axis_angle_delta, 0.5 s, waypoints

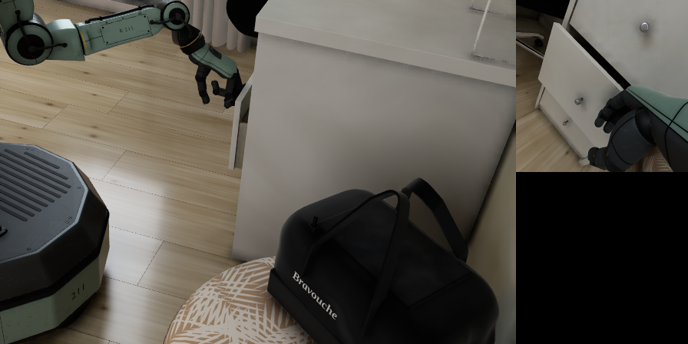R 508 -333 430, 0 -1 -100, 49 -87 1, 37, tips 19 28 148, 31 84 150, 8 85 150, -13 48 80. Camera -809 -1072 1271, 75 34 -58, 48 -87 11

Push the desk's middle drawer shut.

position: 1.3 -4.9 0.3; rotation: 0.32 0.18 0.93 0.4; gripper: 4.1; thumb: 0.0 0.0 0.0; index: 0.0 0.0 -0.1; middle: 0.0 0.8 0.1; ring: 0.0 0.0 0.0
